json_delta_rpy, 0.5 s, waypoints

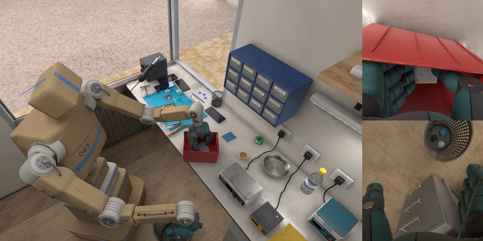R 662 -242 1, 0 0 -100, 0 100 0, 156, tips 0 -96 181, 43 93 184, 14 93 184, -14 93 184, -43 93 184. L 673 259 73, 19 -8 -98, 91 40 14, 34, tips 0 32 181, 43 -28 184, 14 -28 184, -14 -28 184, -43 -28 184. Camera 715 -584 1213, -13 66 -74, 98 19 -1

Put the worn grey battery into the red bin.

{"right": {"position": {"x": -0.5, "y": -0.1, "z": 0.3}, "rotation": {"roll": 0.0, "pitch": -0.1, "yaw": 0.0}}, "left": {"position": {"x": -3.7, "y": -1.2, "z": -19.0}, "rotation": {"roll": 1.0, "pitch": 1.0, "yaw": 0.4}, "grip": 0.12, "thumb": {"thumb_x": 0.0, "thumb_y": -13.0, "thumb_z": -3.9}, "index": {"index_x": 0.0, "index_y": 5.8, "index_z": -1.8}, "middle": {"middle_x": 0.0, "middle_y": 5.8, "middle_z": -1.8}, "ring": {"ring_x": 0.0, "ring_y": 5.8, "ring_z": -1.8}, "little": {"little_x": 0.0, "little_y": 5.8, "little_z": -1.7}}}
